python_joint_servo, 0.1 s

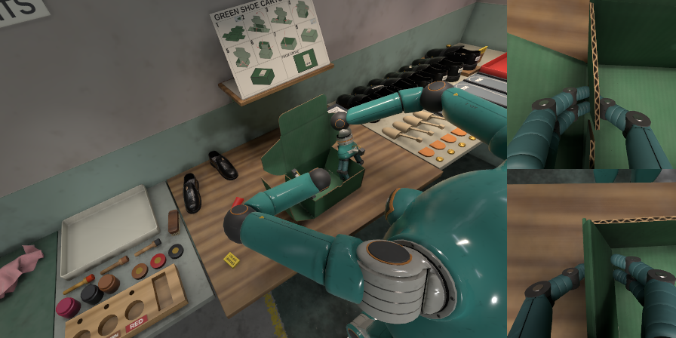R joints 93 42 -93 74 115 -87 -48, 442 -147 41, -46 -2 -89, -6 100 1, 30, tips 0 -12 144, 12 33 147, -12 36 147. L joints 79 47 -81 114 -140 77 5, 497 98 31, 51 0 -86, 5 -100 3, 0, tips 0 7 145, 12 -8 146, -12 -7 146. Torso joints 466. Base. Camera -28 460 824, 67 -26 -70, -48 -87 -14
right.servo_j([1.631, 0.741, -1.628, 1.297, 2.008, -1.520, -0.831])
right.gripper.move(0.030)
right.move_thumb(0.000, -0.012, 0.144)
right.move_index(0.012, 0.033, 0.147)
right.move_middle(-0.012, 0.036, 0.147)
left.servo_j([1.377, 0.827, -1.416, 1.987, -2.438, 1.347, 0.086])
left.gripper.move(0.000)
left.move_thumb(0.000, 0.007, 0.145)
left.move_index(0.012, -0.008, 0.146)
left.move_middle(-0.012, -0.007, 0.146)
torso.move(0.466)
base.move(0.000, 0.000, 0.000)

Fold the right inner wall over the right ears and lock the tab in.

right.servo_j([1.631, 0.741, -1.627, 1.294, 2.008, -1.522, -0.835])
right.gripper.move(0.029)
right.move_thumb(0.000, -0.011, 0.143)
right.move_index(0.012, 0.032, 0.146)
right.move_middle(-0.012, 0.035, 0.146)
left.servo_j([1.370, 0.822, -1.424, 1.980, -2.447, 1.341, 0.087])
left.move_thumb(0.000, -0.016, 0.133)
left.move_index(0.012, 0.014, 0.134)
left.move_middle(-0.012, 0.010, 0.139)
